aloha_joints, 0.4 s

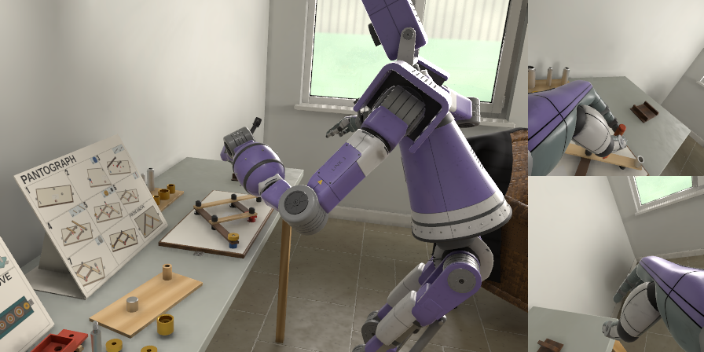R joints -41 56 48 131 11 -45 135, 395 -483 1001, 79 21 -58, 25 -97 0, 19, tips 15 23 124, 15 71 126, 7 44 74, -10 40 66. L joints 53 32 -29 105 72 -57 39, 511 16 1001, -20 -79 -57, -97 24 0, 0, tips 15 -36 124, 16 -57 126, 6 -45 62, -10 -43 55. Torso joints 459. Base. Camera -103 1367 1422, 36 -88 -30, -92 -39 4
[0.931, 0.558, -0.511, 1.825, 1.261, -0.987, 0.677, 0.00, 0.015, -0.036, 0.124, 0.016, -0.057, 0.126, 0.006, -0.045, 0.062, -0.010, -0.043, 0.055, -0.721, 0.971, 0.837, 2.286, 0.184, -0.788, 2.354, 0.20, 0.015, 0.023, 0.124, 0.015, 0.071, 0.126, 0.007, 0.044, 0.074, -0.010, 0.040, 0.066, 0.459, 0.000, 0.000, 0.000]

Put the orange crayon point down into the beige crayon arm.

[1.065, 0.329, -0.655, 1.567, 1.324, -1.022, 0.464, 0.00, 0.016, -0.046, 0.121, 0.017, -0.047, 0.122, 0.006, -0.045, 0.062, -0.010, -0.043, 0.055, -0.722, 0.969, 0.838, 2.287, 0.184, -0.787, 2.354, 0.19, 0.015, 0.023, 0.124, 0.015, 0.071, 0.125, 0.007, 0.043, 0.073, -0.010, 0.040, 0.066, 0.459, 0.000, 0.000, 0.000]
